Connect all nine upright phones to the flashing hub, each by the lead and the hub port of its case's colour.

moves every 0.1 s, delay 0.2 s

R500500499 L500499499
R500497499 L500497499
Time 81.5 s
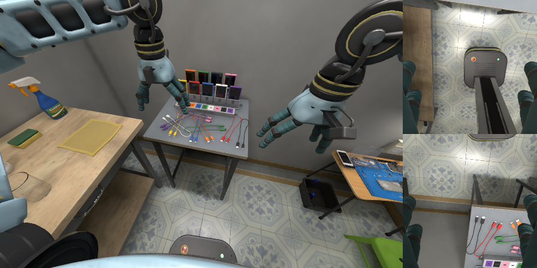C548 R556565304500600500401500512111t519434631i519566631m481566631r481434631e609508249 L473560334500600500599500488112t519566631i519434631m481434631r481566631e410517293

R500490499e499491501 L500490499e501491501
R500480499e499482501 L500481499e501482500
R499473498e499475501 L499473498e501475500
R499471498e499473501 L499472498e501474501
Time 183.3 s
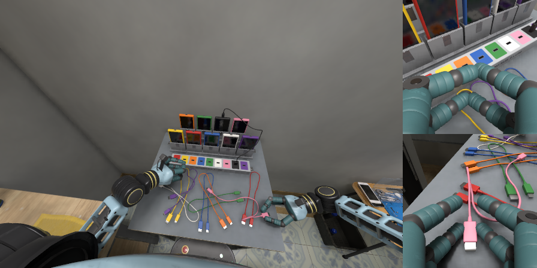C548 R563648280408536485484500599014t519485631i519516631m481514633r481486633e624577233 L479627322555552566577500436000t519511627i519500622m481493626r481504625e411608219

Li500491505r500506503
Lt500485492i500519488m500521487r500480487
Lt500469479i500539466m500540466r500461465
Lt500465472i500542454m500544454r500457453
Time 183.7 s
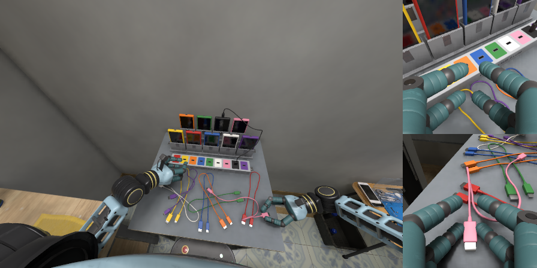C548 R563648280408536485484500599014t519485631i519516631m481514633r481486633e624577233 L479627322555552566577500436005t519515630i519493626m481490628r481507627e411608219

Lt500474480i500532467m500538462r500464462
Lt500478485i500525477m500533471r500469471
Lt500484490i500519484m500527479r500475479
R499499497 Lt500489494i500512491m500520486r500482487
R498497492500501500500 Lt500495498i500505497m500512493r500490493
R496496485 Lt500501502i500497502m500503499r500498499
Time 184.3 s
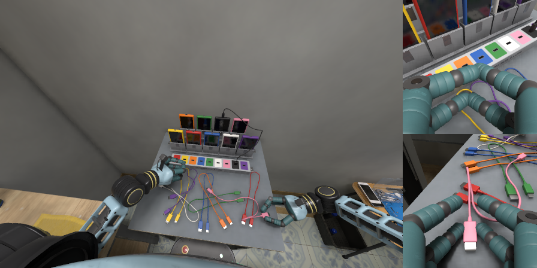C548 R563648280408536485484500599014t519485631i519516631m481514633r481486633e624577232 L479627322555552566577500436000t519510627i519502621m481494626r481503625e411608219

R495496479500502500500 Lt500507504i500489506m500494503r500506503
R494497476500503500500 Lt500507504i500488506m500493504r500507504
R494499474500503500500 Lt500504502i500492505m500494503
R495501477500503500500 Lt500484492i500519489m500521488r500480488
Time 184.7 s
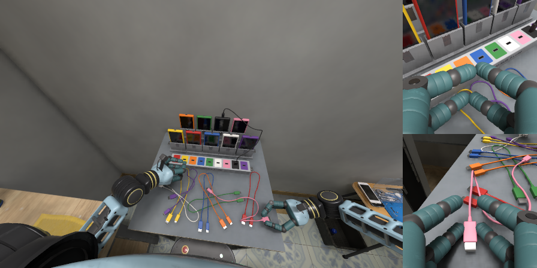C548 R562647274408536487486500599014t519485631i519516631m481514633r481486633e625572229 L479627322555552566577500436005t519516630i519494626m481490628r481508627e411608219

R495503481 Lt500468479i500539467m500540465r500461465
R496503487 Lt500465472i500542454m500544453r500457453
R498502493 Lt500473479i500533465m500537461r500463461
Lt500478485i500527476m500532471r500469471
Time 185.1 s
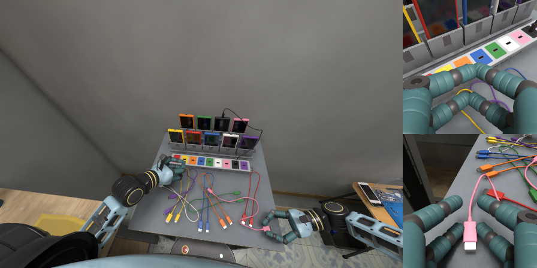C548 R560648268407536490489500599014t519485631i519516631m481514633r481486633e626569227 L479627322555552566577500436000t519509627i519502622m481494626r481503625e411608219

Lt500483490i500520484m500526479r500475479
Lt500488494i500513490m500520486r500481486
Lt500494498i500506496m500512493r500489493
Lt500501501i500498501m500503498r500498499
Lt500507503i500489505m500494502r500506503
Lt500508503i500488505m500493503r500507503
Lt500506503i500491505r500506503
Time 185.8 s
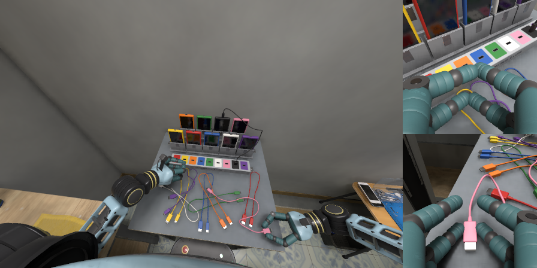C548 R560648267407536489489500599014t519485631i519516631m481514633r481486633e626569227 L479627322555552566577500436000t519511628i519500623m481493626r481505626e411608219

Lt500486493i500517490m500519489r500482489
Lt500470480i500537469m500539468r500462468
Lt500464471i500543454m500544453r500457453
Lt500473479i500533465m500538461r500463461
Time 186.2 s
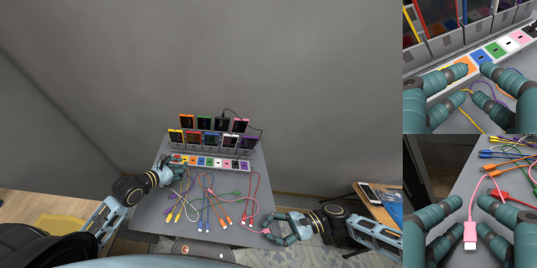C548 R560648267407536489489500599014t519485631i519516631m481514633r481486633e626569227 L479627322555552566577500436000t519510628i519498624m481493626r481505626e411608219

Lt500478485i500526476m500533470r500468470
Lt500483490i500519484m500527478r500474478
Lt500489494i500513491m500520486r500481486
Lt500494498i500505496m500513492r500489492
Lt500500501i500497501m500504498r500497498
Lt500506504i500489506m500495503r500505503
Lt500507504i500488507m500493504r500507504
Lt500503501i500495503m500499501r500501501
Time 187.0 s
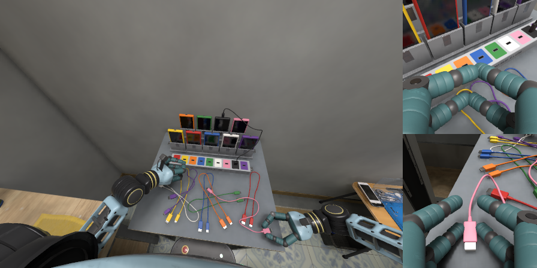C548 R560648267407536489489500599014t519485631i519516631m481514633r481486633e626569227 L479627322555552566577500436000t519511628i519500622m481493626r481505625e411608219

Lt500483490i500522485m500524484r500477484
Lt500467477i500540462m500541461r500460461
Lt500467475i500540458m500540456r500461456
Lt500475482i500531470m500535464r500466465
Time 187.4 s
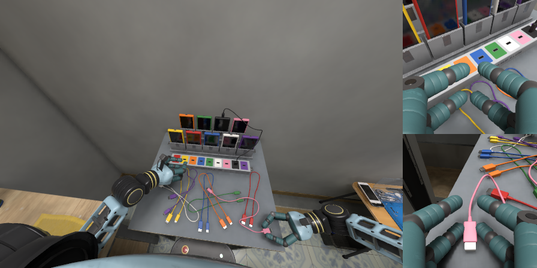C548 R560648267407536489489500599014t519485631i519516631m481514633r481486633e626569227 L479627322555552566577500436000t519510627i519500623m481494626r481504625e411608219

Lt500479487i500524479m500530473r500471474
Lt500485491i500518486m500524481r500477482
Lt500490495i500511492m500517488r500484488
Lt500496499i500503498m500510494r500491495
Lt500502502i500495503m500502500r500499500
Lt500508504i500487506m500493504r500508504
hold
Lt500504502i500493504r500506503
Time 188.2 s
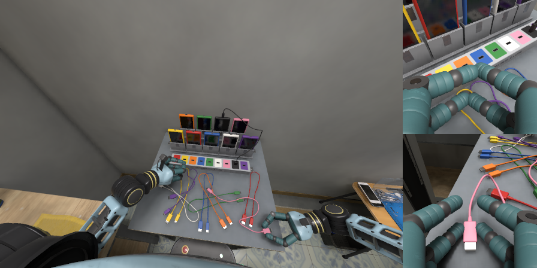C548 R560648267407536489489500599014t519485631i519516631m481514633r481486633e626569227 L479627322555552566577500436000t519512628i519499623m481492626r481505625e411608219

Lt500483491i500521488m500522486r500479487
Lt500467479i500540467m500541465r500460466
Lt500465472i500543455m500544453r500457453
Lt500473480i500533466m500537462r500463462
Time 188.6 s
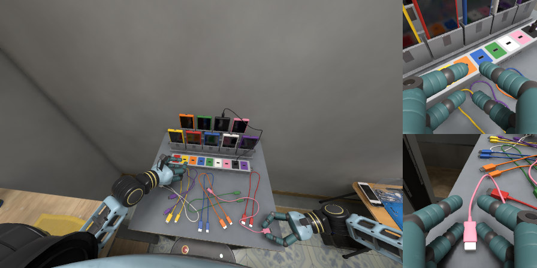C548 R560648267407536489489500599014t519485631i519516631m481514633r481486633e626569227 L479627322555552566577500436000t519510628i519499624m481494626r481504626e411608219

Lt500478485i500526476m500533471r500469472
Lt500483490i500520484m500527479r500475480
Lt500488494i500513490m500520486r500482487
Lt500494497i500505496m500512492r500489493
Lt500500501i500497501m500503498r500498499
Lt500507504i500489505m500495503r500506503
Lt500507504i500489506m500494504r500508504
Lt500504502i500493504m500497502r500504502
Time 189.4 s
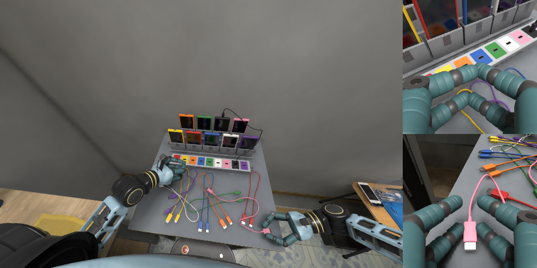C548 R560648267407536489489500599014t519485631i519516631m481514633r481486633e626569227 L479627322555552566577500436000t519511628i519500623m481492626r481504625e411608219

Lt500483491i500520487m500523486r500478486
Lt500468477i500539464m500540463r500460463
Rm500491497r500508497 Lt500466473i500541456m500541455r500459455
R498500499m500496499r500503499 Lt500475481i500531469m500536463r500465464
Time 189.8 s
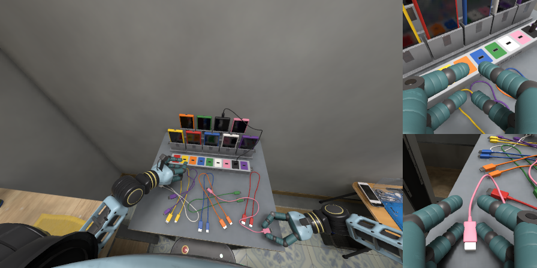C548 R560648267407536489489500599014t519485631i519516631m481514633r481486633e626569227 L479627322555552566577500436000t519509628i519499624m481494627r481504626e411608219

Rt500499500i500501500m500501500r500499500 Lt500480486i500524479m500531472r500471473
Rt500497500i500503500m500503500r500497500 Lt500485491i500518486m500524480r500477481
R498500500t500495500i500505500m500505500r500496500 Lt500490495i500511492m500517487r500484488
Ri500504500m500509499r500492499 Lt500496499i500503498m500510494r500491495
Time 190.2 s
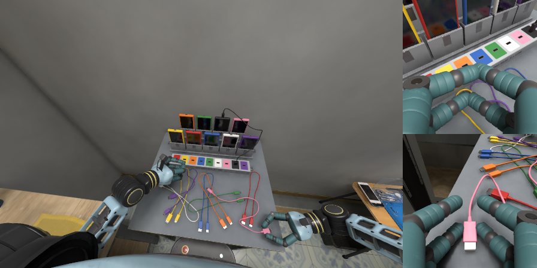C548 R560648267407536489489500599015t519484631i519516631m481515633r481485633e626569227 L479627322555552566577500436000t519510627i519502621m481494626r481503625e411608219

R499499500m500508498r500494499 Lt500502502i500495503m500502500r500499500
R499498500m500507498r500497499 Lt500508504i500487506m500493504r500508504
R499496499m500502499r500500499
R499489499m500498500r500501499 Lt500500501i500497503m500500501r500501501
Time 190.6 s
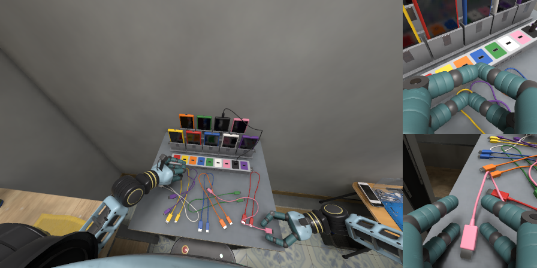C548 R560648267407536489489500599024t519480631i519520631m481522632r481479632e626569227 L479627322555552566577500436000t519512628i519499623m481492627r481505625e411608219

R499481499m500497500 Lt500480490i500525485m500526483r500475484
R499481499 Lt500466476i500541462m500542460r500459461
Lt500467474i500540457m500540455r500461456
Rm500499500 Lt500474480i500532468m500536463r500465464
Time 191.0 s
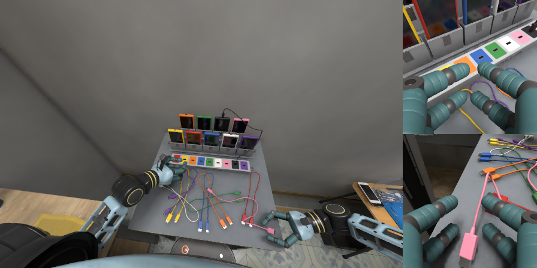C548 R560644267407536490489500599024t519480631i519520631m481521631r481479631e627565226 L479627322555552566577500436000t519509628i519499624m481494627r481504626e411608219

Lt500479486i500525478m500530472r500471473
Lt500484490i500519485m500524480r500477481
Lt500490494i500512491m500517487r500484488
Lt500495498i500504497m500510494r500492495
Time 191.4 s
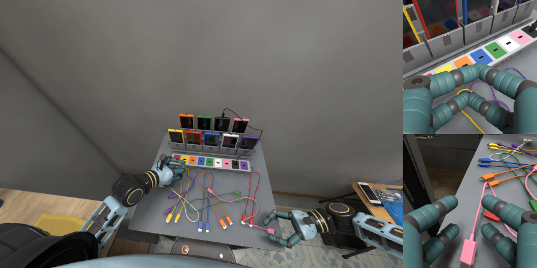C548 R560642267407536489489500599024t519480631i519520631m481520631r481479631e627564226 L479627322555552566577500436000t519510627i519502622m481494626r481503624e411608219

Lt500501501i500496502m500502499r500500501
Lt500508504i500487506m500493504r500508505
hold
Lt500499500i500499501m500502499r500499499
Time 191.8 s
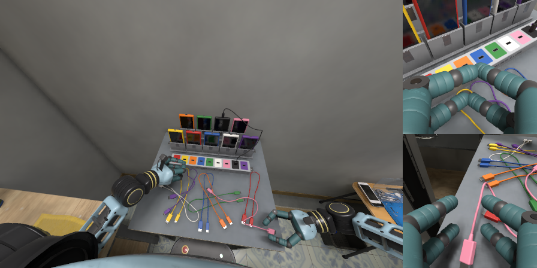C548 R560642267407536489489500599024t519480631i519520631m481520631r481479631e627564226 L479627322555552566577500436000t519512628i519499623m481492626r481505625e411608219

Lt500479489i500526483m500528482r500474481
Lt500465475i500542460m500543459r500458458
Lt500469475i500538459m500539457r500461457
Lt500475481i500530470m500535465r500466466
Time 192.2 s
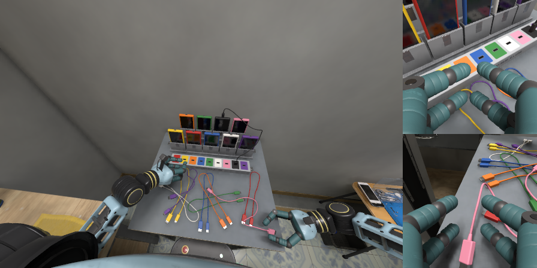C548 R560642267407536489489500599024t519480631i519520631m481520631r481479631e627564226 L479627322555552566577500436000t519509627i519500623m481494626r481504625e411608219

Lt500480486i500524479m500530473r500472474
Lt500485491i500517486m500524481r500478482
Lt500491495i500510492m500516488r500485489
Lt500496499i500503498m500509495r500492495
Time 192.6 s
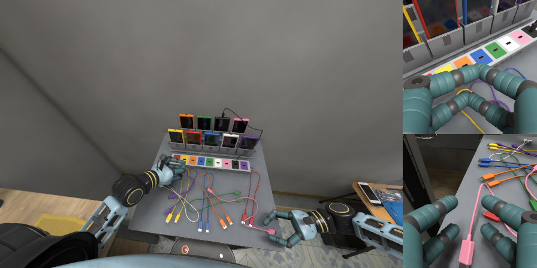C548 R560642267407536489489500599024t519480631i519520631m481520631r481479631e627564226 L479627322555552566577500436000t519510627i519502621m481494626r481503624e411608219

Lt500503502i500494503m500501500r500500501
Lt500508504i500487506m500493504r500508504
Lr500507504
Lt500497499i500502500m500505498r500496498
